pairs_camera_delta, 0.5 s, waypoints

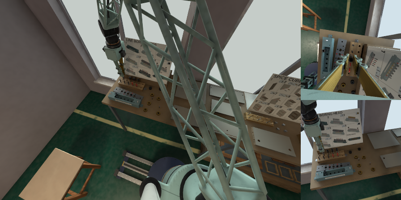R -229 -219 876, -1 53 85, 32 -80 51, 17. Base. Camera 782, 0 -55 -84

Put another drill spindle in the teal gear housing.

position x=-17 y=+142 z=-58 rotation rx=-0.9 ry=+0.3 rz=-0.3 grip=-17
